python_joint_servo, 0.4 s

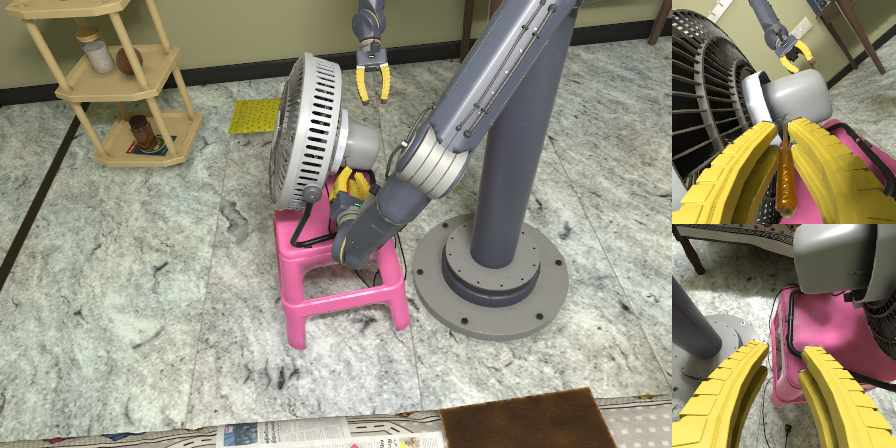R joints 57 51 -123 95 -11 20 -143, 370 -202 658, 0 77 -64, 100 0 0, 35. L joints 46 33 -115 55 -4 85 144, 457 144 685, -1 -100 -3, -80 2 -60, 9. Camera 424 1111 1589, 6 -67 -74, -100 2 -10
right.servo_j([0.993, 0.882, -2.152, 1.650, -0.197, 0.348, -2.503])
right.gripper.move(0.035)
left.servo_j([0.796, 0.579, -2.004, 0.953, -0.065, 1.475, 2.511])
left.gripper.move(0.009)

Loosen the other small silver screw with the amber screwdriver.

right.gripper.move(0.034)
left.servo_j([0.697, 0.593, -1.795, 0.933, -0.234, 1.447, 1.799])
left.gripper.move(0.000)
